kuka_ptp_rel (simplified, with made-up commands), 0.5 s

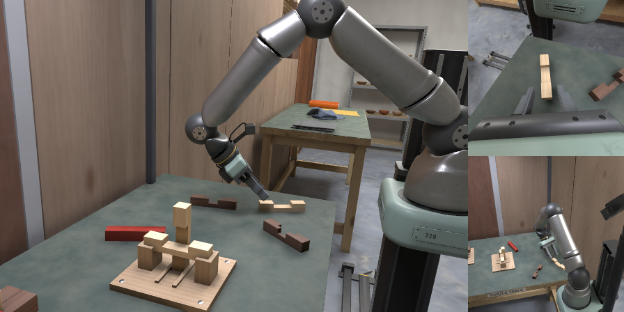R joints 78 48 -3 95 -9 81 -12, 68 -404 903, -30 64 -71, 90 43 0, 44. Torso joints 550. Base. Camera 920 -218 1227, -92 -29 -26, -31 95 6

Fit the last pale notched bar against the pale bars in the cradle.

PTP_REL {A1 -0.02, A2 2.26, A3 -0.15, A4 -0.28, A5 0.11, A6 -1.97, A7 0.16}
